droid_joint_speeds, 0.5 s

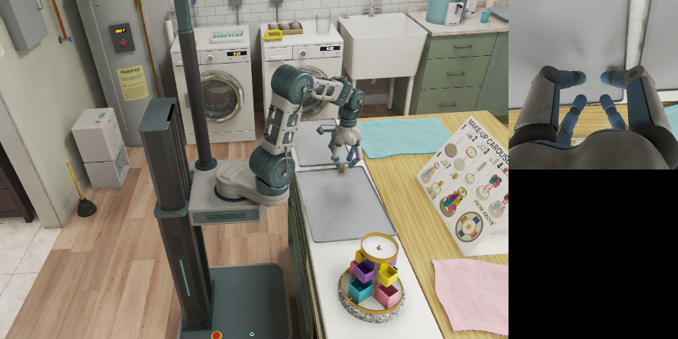R joints 38 -72 11 113 1 57 -7, 473 89 97, 0 -1 -100, 75 66 -1, 40, tips 0 -29 158, 29 0 158, 0 30 157, -30 0 157. Torso joints 583. Base. Camera 147 -1126 961, -1 81 -59, 100 -3 -5

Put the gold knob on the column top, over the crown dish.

[-0.21, 0.03, 0.24, -0.09, 0.00, -0.16, 0.18, 0.75, 0.000, 0.000, 0.000, 0.000, 0.000, 0.000, 0.000, 0.000, 0.000, 0.000, 0.000, 0.000, 0.000, 0.000, 0.000, 0.000]
